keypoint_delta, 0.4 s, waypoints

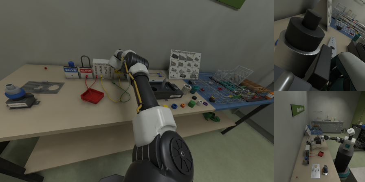R 16 426 728, 20 95 25, 93 -26 25, 0, tips 13 36 105, 18 57 108, 6 45 63, -10 43 56, -22 41 51. Base. Head -67 34. Camera 448, 11 61 79, 99 -17 0

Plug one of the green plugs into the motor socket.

R504501496503500502494502500t508525484i506476481m500500500r500500500l500500500 B500499500
